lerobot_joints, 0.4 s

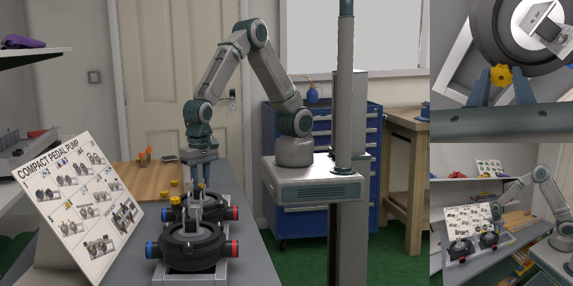R joints -32 28 13 107 -9 46 -73, 422 326 975, 1 0 -100, 84 54 1, 28. Torso joints 546. Base. Camera 434 1627 1399, -5 -97 -22, -100 6 -4
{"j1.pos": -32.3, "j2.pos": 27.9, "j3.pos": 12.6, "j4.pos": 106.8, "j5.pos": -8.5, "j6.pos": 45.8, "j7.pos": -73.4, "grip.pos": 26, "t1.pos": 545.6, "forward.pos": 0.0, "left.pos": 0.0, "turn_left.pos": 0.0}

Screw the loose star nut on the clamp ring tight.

{"j1.pos": -43.7, "j2.pos": 27.6, "j3.pos": -1.7, "j4.pos": 106.6, "j5.pos": 0.7, "j6.pos": 45.8, "j7.pos": -25.8, "grip.pos": 0, "t1.pos": 545.6, "forward.pos": -0.1, "left.pos": 0.0, "turn_left.pos": 0.0}
